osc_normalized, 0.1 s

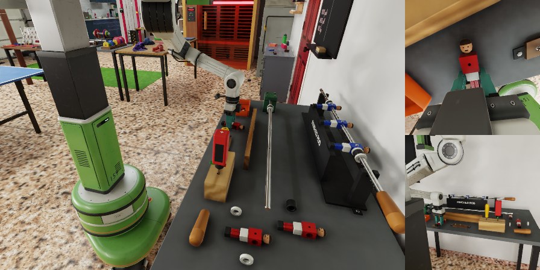R 565 246 837, 0 0 -100, -19 -98 0, 36. Base. Camera 693 -782 1366, -23 83 -50, 96 26 0

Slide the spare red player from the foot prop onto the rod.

[0.000, 0.000, 0.000, 0.000, 0.000, 0.000, 0.58, 0.000, 0.000, 0.000]
